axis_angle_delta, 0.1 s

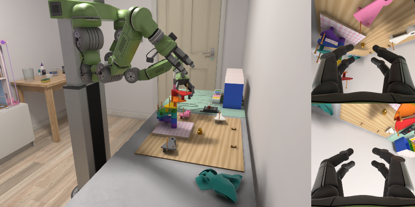R 580 -286 1169, 61 36 -71, -50 86 0, 44, tips 18 -30 146, 18 30 146, -18 29 146, -18 -30 146. L 507 90 934, 38 -54 -75, 81 58 -1, 44, tips 18 30 146, 18 -30 147, -18 -29 147, -18 30 147. Base. Camera 762 -1156 1310, -32 89 -31, 94 33 -1

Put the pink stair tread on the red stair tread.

right position: 0.0 0.0 0.0; gripper: 4.4; thumb: 0.0 0.0 0.0; index: 0.0 0.0 0.0; middle: 0.0 0.0 0.0; ring: 0.0 0.0 0.0
left position: 0.4 4.6 -3.7; rotation: 0.25 0.09 -0.96 4.5; gripper: 4.4; thumb: 0.0 0.0 0.0; index: 0.0 0.0 0.0; middle: 0.0 0.0 0.0; ring: 0.0 0.0 0.0
base: 0.0 0.0 0.0
